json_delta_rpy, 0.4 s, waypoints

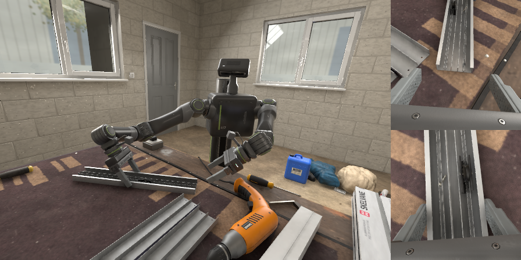R 525 -540 825, 13 51 -85, 97 -24 0, 76. L 598 -236 885, -17 -76 -62, -97 23 -1, 96. Camera 1187 -379 1236, -95 12 -29, 12 99 4

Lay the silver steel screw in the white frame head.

{"right": {"position": {"x": -17.7, "y": -62.1, "z": 0.5}, "rotation": {"roll": -5.1, "pitch": 1.4, "yaw": -2.4}, "grip": 0.60}, "left": {"position": {"x": 0.5, "y": 4.6, "z": 8.9}, "rotation": {"roll": -0.1, "pitch": 0.1, "yaw": -0.2}}}
